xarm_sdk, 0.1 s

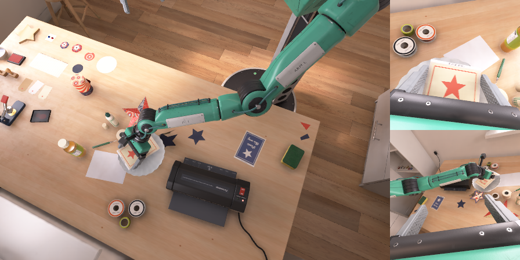R 613 -48 498, 9 86 -51, 94 -24 -24, 110. L 869 282 134, 65 19 -74, 28 -96 0, 99. Camera 671 601 1010, -10 -34 -93, -93 36 -3
right.set_servo_cartesian([613.3, -48.0, 498.2, -154.6, -55.8, 54.4])
right.set_gripper_position(850)
left.set_servo_cartesian([869.0, 282.4, 134.1, -179.9, -42.5, 16.5])
left.set_gripper_position(767)

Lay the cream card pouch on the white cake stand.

right.set_servo_cartesian([613.5, -47.8, 498.1, -154.7, -55.8, 54.4])
left.set_servo_cartesian([869.4, 280.2, 132.7, -180.0, -42.5, 16.6])
left.set_gripper_position(739)
